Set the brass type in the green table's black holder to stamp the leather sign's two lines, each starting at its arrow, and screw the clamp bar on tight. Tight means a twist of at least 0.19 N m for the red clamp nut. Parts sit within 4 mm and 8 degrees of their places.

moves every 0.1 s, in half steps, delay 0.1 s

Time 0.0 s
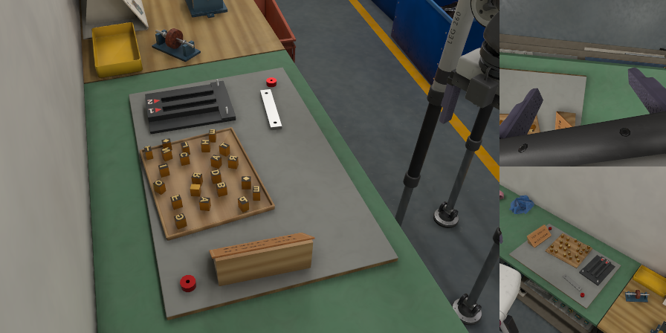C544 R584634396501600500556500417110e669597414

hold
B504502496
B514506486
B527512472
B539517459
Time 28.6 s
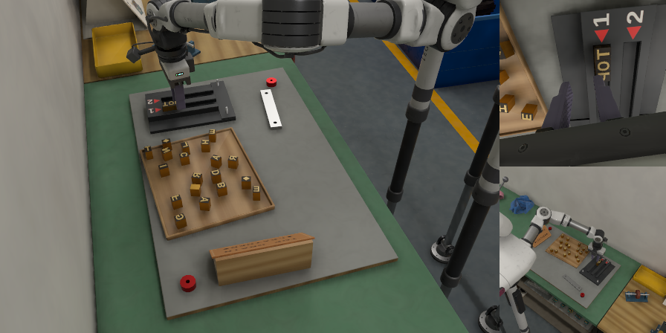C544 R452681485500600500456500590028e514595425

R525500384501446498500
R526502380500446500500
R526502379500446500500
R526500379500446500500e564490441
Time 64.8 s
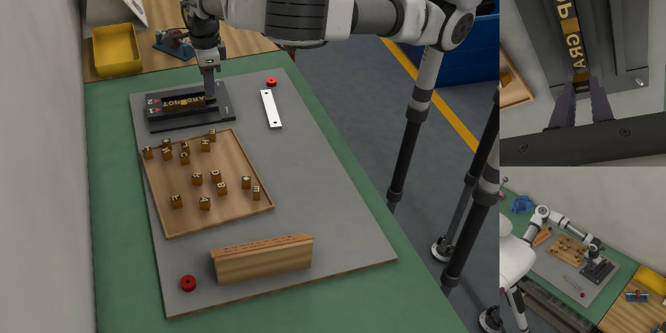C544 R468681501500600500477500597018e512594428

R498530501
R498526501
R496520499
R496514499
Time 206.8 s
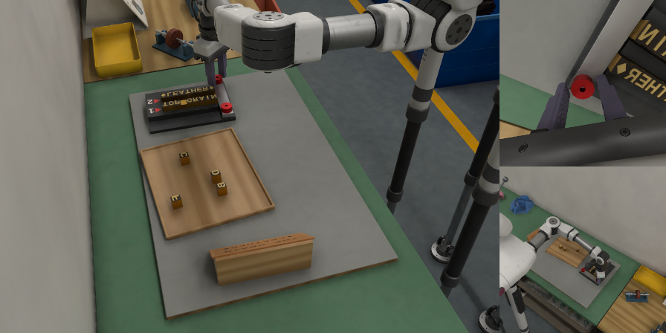C544 R472687523500600500463500407036e503611440

R500500500500380500500
R500500500500380500500
R500500500501380498500
R500500500501380498500
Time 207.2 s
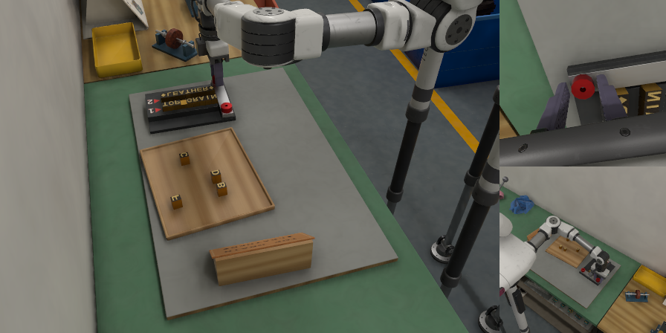C544 R472687523500600500549500413036e503609441

R500500500500380500500e501500498
R500500500500380500500
R500500500501380498500
R500500500501380498500
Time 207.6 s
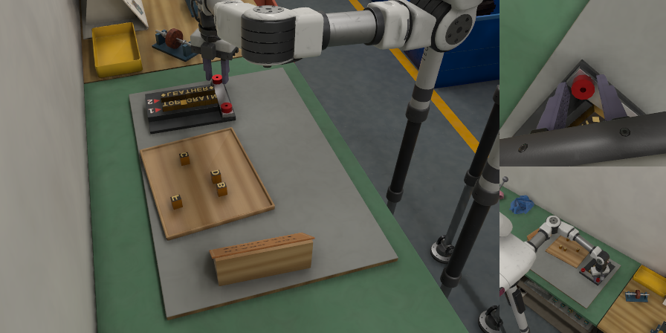C544 R472687523500600500599500483036e503609441

R500500500500382500500
R500500500500382500500
R500500500500380500500
R500500500501380498500
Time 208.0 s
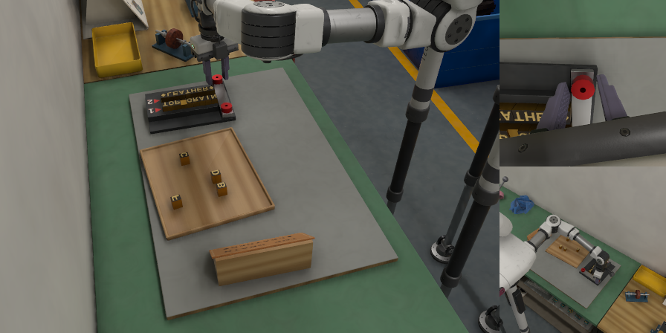C544 R472687523500600500576500565036e503606442

R500500500501380498500
R500500500500380500500
R500500500500380500500
R500500500500382500500
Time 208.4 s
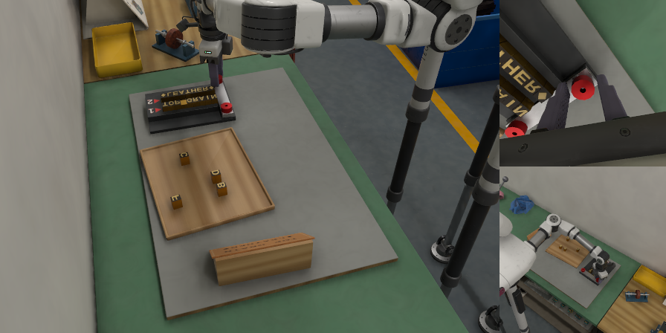C544 R472687523500600500497500600036e503603442

R500500500500382500500
R500500500501380498500
R500500500501380498496
R500498500500380500500
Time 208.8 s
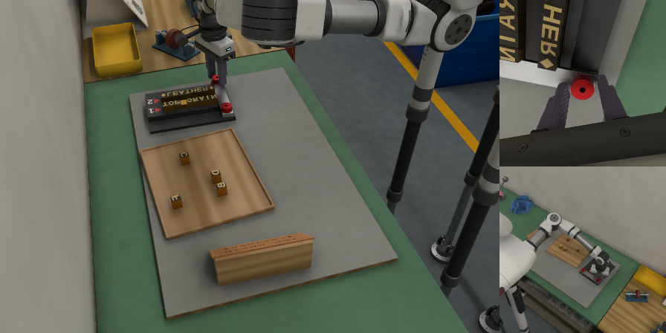C544 R472687523500600500421500561036e503600444

R500498500500388500464
R500500500501430498500
R500500500500474500500
R500500500500496500500
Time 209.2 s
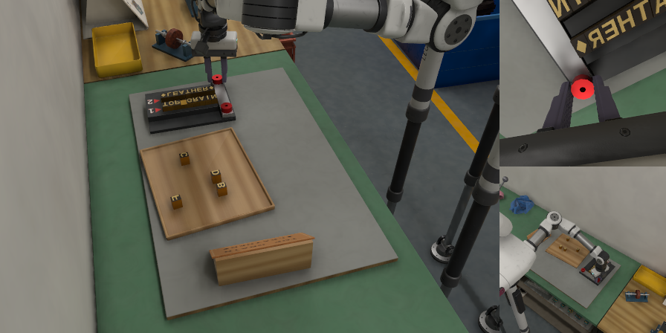C544 R472687523500600500400500501026e504597445

R500500500500508500500
R500500500500550500500
R500500500500594500500
R500500500500616500500
